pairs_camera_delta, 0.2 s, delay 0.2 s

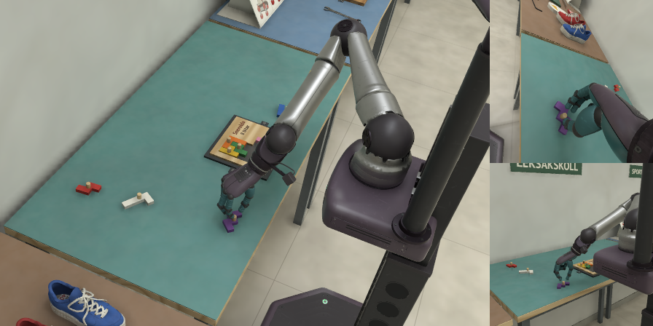R -24 127 1615, -11 72 69, -88 26 -41, 18, tips 15 31 124, 24 64 126, 6 63 125, -9 40 66, -22 39 59. Base. Camera 1256, 11 -72 -69

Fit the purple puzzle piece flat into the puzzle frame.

position x=-2 y=+11 z=+10 grip=-2 thumb thumb_x=+0 thumb_y=+2 thumb_z=+0 index index_x=+0 index_y=-3 index_z=+0 middle middle_x=+0 middle_y=-3 middle_z=+0 ring ring_x=+0 ring_y=+0 ring_z=+0 little little_x=+0 little_y=+0 little_z=-1 | base forward=+0 left=+0 turn_left=+0.0
